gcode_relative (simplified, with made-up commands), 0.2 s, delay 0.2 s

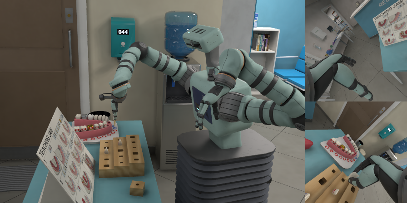R 504 -95 184, 1 1 -100, -9 -100 -2, 4, tips 13 27 104, 14 50 105, 6 38 53. L 318 449 360, 0 -1 -100, -86 -50 0, 81, tips 13 10 103, 18 -89 104, 3 -90 105. Base. Camera 770 1309 736, -29 -90 -32, -96 29 3

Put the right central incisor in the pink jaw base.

T1 G91 G1 X-3.6 Y-45.1 Z-2.3 A0.2 B0.2 C-18.7 S0.0
